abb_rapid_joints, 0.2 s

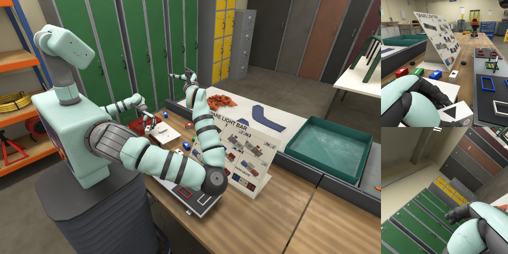R joints 37 62 -9 130 -110 34 -83, 413 -109 517, -5 99 12, 100 6 -4, 81, tips 13 -10 103, 18 89 104, 3 90 105. L joints 23 36 -16 89 123 -101 14, 390 166 106, -54 -41 -73, -60 80 0, 21, tips 13 -17 105, 17 -51 106, 3 -51 106. Torso joints 354. Base. Camera -142 -709 806, 59 57 -57, 69 -72 -1
T_ROB_R: MoveAbsJ [36.7,61.8,-9.5,129.9,-109.7,33.7,-83.3], vmax, fine, tool0;
T_ROB_R: g_MoveTo 80.6;
T_ROB_R: Set_thumb [12.6,-10.3,103.3];
T_ROB_R: Set_index [17.8,89.0,104.3];
T_ROB_R: Set_middle [3.4,89.6,105.3];
T_ROB_L: MoveAbsJ [22.7,35.6,-16.1,89.3,123.4,-101.1,14.0], vmax, fine, tool0;
T_ROB_L: g_MoveTo 21.3;
T_ROB_L: Set_thumb [12.5,-17.1,104.8];
T_ROB_L: Set_index [17.1,-51.0,105.8];
T_ROB_L: Set_middle [3.3,-51.0,105.6];
Set_torso [354.3];
Set_base [0.0,0.0,0.0];

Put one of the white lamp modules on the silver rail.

T_ROB_R: MoveAbsJ [36.7,61.8,-9.5,129.9,-109.6,33.7,-83.3], vmax, fine, tool0;
T_ROB_L: MoveAbsJ [24.5,35.8,-20.7,90.0,128.4,-106.1,13.1], vmax, fine, tool0;
T_ROB_L: g_MoveTo 6.8;
T_ROB_L: Set_thumb [13.9,-31.8,102.0];
T_ROB_L: Set_index [16.8,-41.9,103.0];
T_ROB_L: Set_middle [3.5,-45.9,103.7];
Set_base [0.1,0.0,0.0];
